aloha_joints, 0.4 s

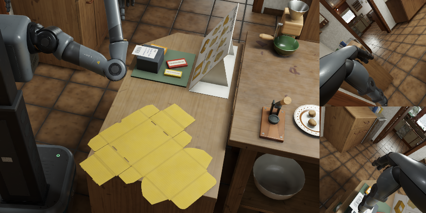R joints -25 64 66 130 88 -98 12, 350 -494 1106, 0 0 -100, 100 0 0, 96, tips 17 -13 122, 29 106 123, 6 107 125, -18 107 121. L joints 33 47 -30 120 44 -67 24, 597 102 957, 18 -12 -98, -82 52 -22, 96, tips 17 13 122, 29 -106 123, 6 -107 125, -18 -107 121. Torso joints 595. Base. Camera -1297 -673 2179, 70 0 -72, 4 -100 4
[0.569, 0.817, -0.516, 2.099, 0.763, -1.167, 0.420, 1.00, 0.017, 0.013, 0.122, 0.029, -0.106, 0.123, 0.006, -0.107, 0.125, -0.018, -0.107, 0.121, -0.442, 1.125, 1.160, 2.262, 1.535, -1.717, 0.208, 1.00, 0.017, -0.013, 0.122, 0.029, 0.106, 0.123, 0.006, 0.107, 0.125, -0.018, 0.107, 0.121, 0.595, 0.000, 0.000, 0.000]

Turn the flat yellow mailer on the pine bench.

[0.570, 0.815, -0.518, 2.100, 0.759, -1.168, 0.422, 1.00, 0.017, 0.013, 0.122, 0.029, -0.106, 0.123, 0.006, -0.107, 0.125, -0.018, -0.107, 0.121, -0.443, 1.123, 1.161, 2.262, 1.535, -1.718, 0.206, 1.00, 0.017, -0.013, 0.122, 0.029, 0.106, 0.124, 0.006, 0.107, 0.125, -0.018, 0.107, 0.121, 0.595, 0.003, 0.000, -0.095]
